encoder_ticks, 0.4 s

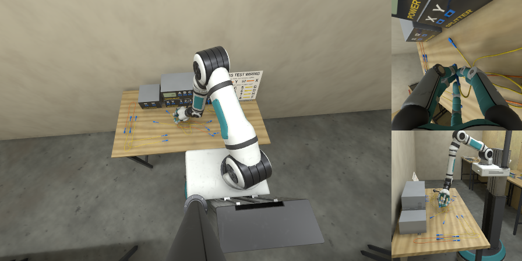R joints -19 58 114 -49 -40 -130, 536 294 77, 33 63 -70, -83 -15 -53, 28, tips 0 -12 147, 8 1 145, 16 22 141, -16 22 141, -10 -1 147. Torso joints 867. Base. Camera 3 183 950, 41 -3 -91, -8 -100 0
1833,2705,3349,1485,1590,569,28,0,-12,147,8,1,145,16,22,141,-16,22,141,-10,-1,147,867,0,0,2048

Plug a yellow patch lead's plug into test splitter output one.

1786,2745,3369,1885,1496,343,24,0,-7,144,-1,-2,141,17,22,141,-16,22,141,1,-2,141,867,0,0,2048
